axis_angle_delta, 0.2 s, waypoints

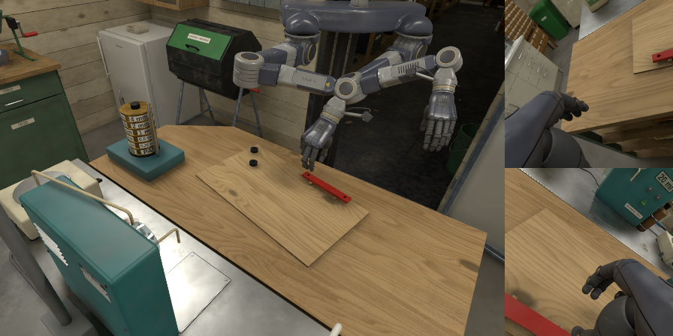R 477 -207 994, 0 -1 -100, 64 -76 1, 44, tips 14 17 124, 23 76 125, 6 77 125, -10 40 66, -22 39 60. L 451 142 1068, 0 0 -100, -94 34 0, 96, tips 15 12 123, 21 -106 124, 4 -106 125, -13 -107 122, -28 -104 102. Base. Camera 1277 -480 1593, -79 7 -61, 7 100 2

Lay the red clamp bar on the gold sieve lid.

right position: 1.0 3.5 -2.6; rotation: 0.33 0.24 -0.91 1.3; gripper: 4.5; thumb: 0.0 0.0 0.0; index: 0.0 0.0 0.0; middle: 0.0 0.0 0.0; ring: 0.0 0.0 0.1; little: 0.0 0.0 0.0
left position: 0.0 0.0 0.1
base: 0.0 0.0 0.0
